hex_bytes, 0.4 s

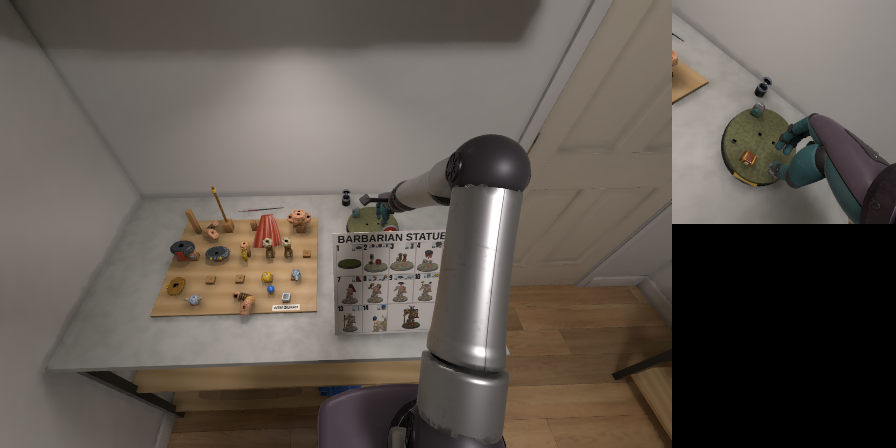R 151 722 659, -3 100 -2, -6 2 100, 17, tips 15 31 124, 24 63 126, 6 63 125, -10 40 66, -22 39 60. Base. Camera 828, 0 75 66, 100 0 0

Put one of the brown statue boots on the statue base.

C857AB8E0A4B6FD7DAD33800800800800800800800800800800800800800800800800800800
